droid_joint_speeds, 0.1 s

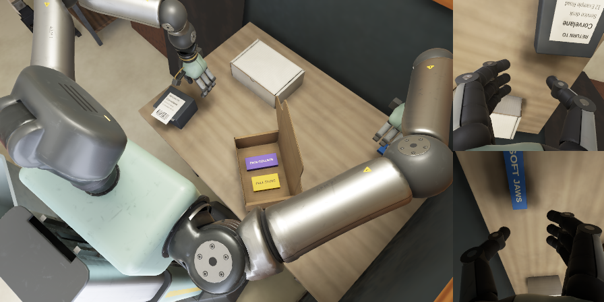R joints 109 36 -133 61 -70 29 -53, 644 -416 134, -1 0 -100, -97 23 1, 58, tips 0 -39 145, 23 36 147, 0 37 147, -23 37 147. L joints 114 41 -118 116 -72 11 73, 476 208 140, 0 1 -100, -1 100 1, 57, tips 0 38 145, 23 -36 147, 0 -36 146, -23 -36 146. Torso joints 735. Base. Camera 83 -310 967, 26 31 -91, 58 -81 -11

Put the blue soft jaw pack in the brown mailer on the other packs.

[-0.22, -0.05, -0.33, -0.81, 0.08, 0.42, -0.64, 0.54, 0.000, 0.000, 0.000, 0.000, 0.000, 0.000, 0.000, 0.000, 0.000, 0.000, 0.000, 0.000, 0.00, 0.00, 0.00, 0.00, 0.00, 0.00, 0.00, 0.54, 0.000, 0.000, 0.000, 0.000, 0.000, 0.000, 0.000, 0.000, 0.000, 0.000, 0.000, 0.000, -0.001, 0.000, 0.000, 0.00]
